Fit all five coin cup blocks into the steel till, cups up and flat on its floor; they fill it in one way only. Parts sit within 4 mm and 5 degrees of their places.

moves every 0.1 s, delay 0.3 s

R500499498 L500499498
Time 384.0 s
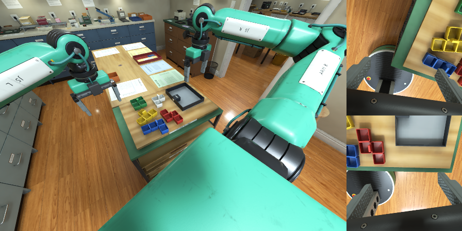C549 R527575378501600500573499568110e612533343 L432584334501600500573500568110e380545258

hold
R501500499
R502501500500501501500
R504502501499502501500e502505500 L500499499
R505504502499503502500e502505499
R504506503499504502500e504508499
R504508503499505503500e505512499
R505509504498505503500
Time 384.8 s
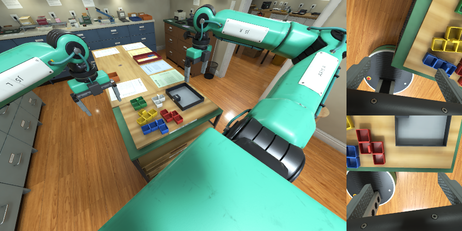C549 R528577379500600499575501567110e613535342 L432584334501600500573500568110e380545258

R504511504497505503500
R502514504497505503500
R500515504497505504500e501521503
R498516504497504504500e499524505
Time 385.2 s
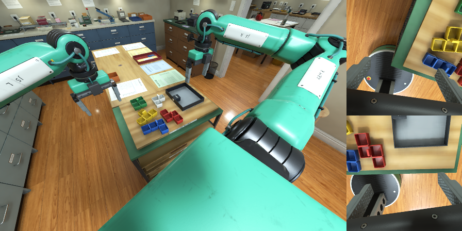C549 R530580381496600497578505562110e615540342 L432584334501600500573500568110e380545258

R495517504497504504500e496527508
R491518503496503503500e493530510
R487519503496503503500e490531512
R483519502496502503500e487529513 Le502500501
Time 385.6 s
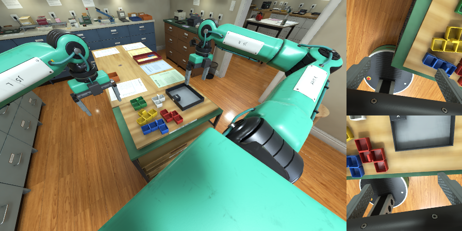C549 R529587384489599492582513556110e615550344 L432584334501600500573500568110e380545258

R480517501497501502500e485527515
R476514501498500502500e481523517
R473514501498500501500e478519518
R470512500498499501500e477515518
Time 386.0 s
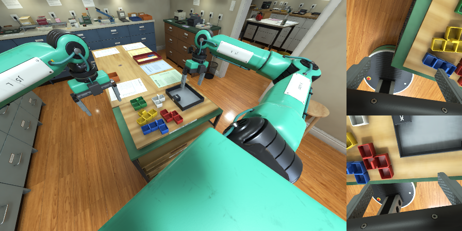C549 R523596385485598487583520551110e611561349 L432584334500600500573500568110e380545258

R469510499499498500500e473512519
R469508499500498499500e472507519
R469505499501497498500e470504519
R470502499502497498500e470500518
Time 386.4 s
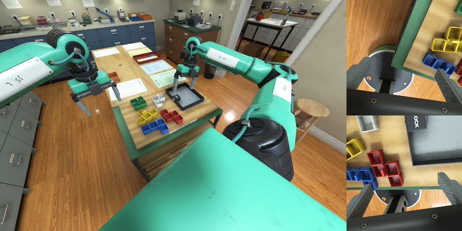C549 R512602386484597483583523552110e601567356 L432584334500600500573500568110e380545258

R471500498503497498500e472497516
R473498499504498497500e472494515
R474497500504498497500e473490514
R477496500504498497500e475489512
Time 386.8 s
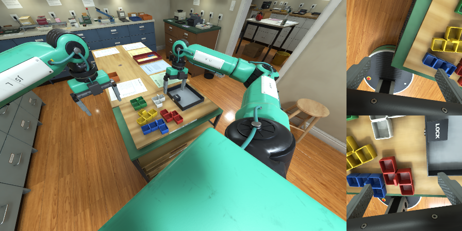C549 R500604386487598484581520555110e593568361 L432584334500600500573500568110e380545258

R480494500505498496500e476487511
R483493501505498496500e479487509
R485493501505498497500e480487508
R487493501505499497500e483489507
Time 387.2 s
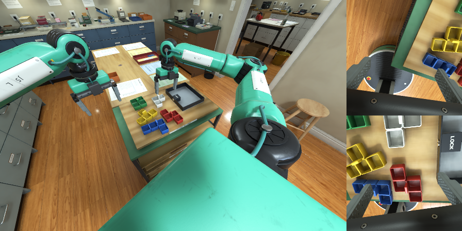C549 R490603387492599489580513558110e582564367 L432584334500600500573500568110e380545258

R490494501504499497500e486489505 Le501500501
R492494501503499498500e487491504
R494495500503500499500e491492502 Le501498501
R496496499502500499500e492493502
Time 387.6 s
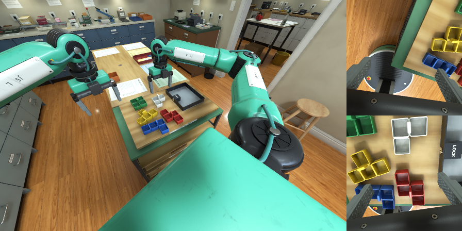C549 R483601388497600496579505561110e575559370 L432584334500600500573500568110e380545258

R498498499
R499498499501500500500
hold
hold
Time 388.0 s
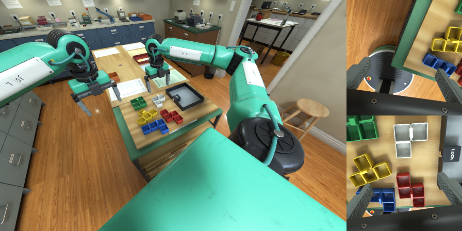C549 R480599388500600499579500561110e571554371 L432584334500600500573500568110e380544258

hold
hold
hold
R500498498
hold
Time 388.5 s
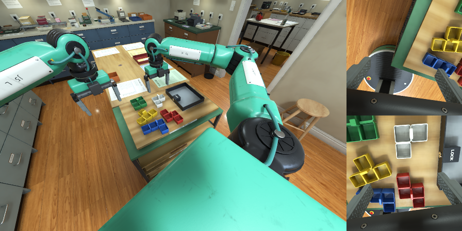C549 R480599388500600500579500561110e571555371 L432584334500600500573500568110e380544258

R500498498
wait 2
R494502499500500500460 L497499492
R485507501500501500460 L492499484
R470516504500501500460 L485499470
R457523507500502500466 L479499459e474493466
R449528509500502500500 L474500450e470490456
R446530509500503500500 L473499446
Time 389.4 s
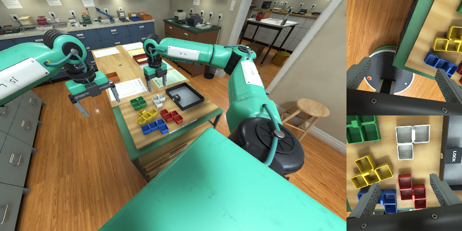C549 R476601389500600500579500561063e565556372 L430584330500600500573500568110e375545253

R447530509501503500500 L473499444
R452527509 L472499444
R465519506501502501500 L472499444
R478512504 L473499443
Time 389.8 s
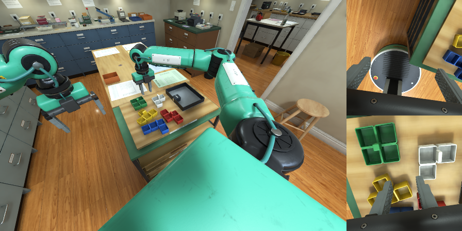C549 R455613393501600499581500558040e544560375 L420584310500600500573500568110e363543233

R490504501 L473498443e484504439
L473498444
R501499499 L473499444
L473499445
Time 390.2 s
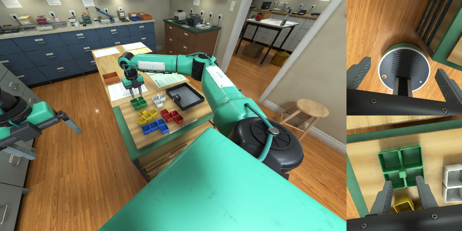C549 R442621396500600500583500556040e533563374 L409584287501600500573499568110e355545209

L473499448
L476499453
L483500465e506502458
L490499478e505500475
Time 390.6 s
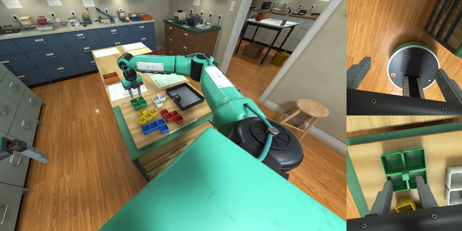C549 R442621396500600500583500556040e533563375 L397584265501600500573499568110e353549182

L496499490
hold
R500499500
hold
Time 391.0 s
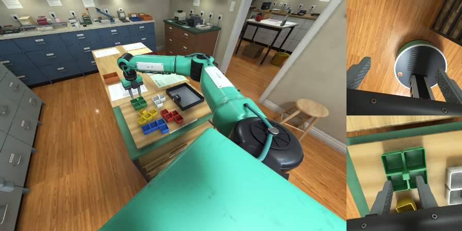C549 R442621397500600500583500556040e533563375 L391584252501600500573499568110e355550169

hold
hold
R502499500 L501498499
L502498499
hold
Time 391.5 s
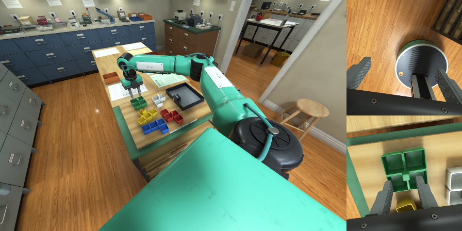C549 R442621396500600500583500556040e533563375 L390584252501600500573500568110e355550169

L501499499
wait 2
R501506501
R502513502
R502519502
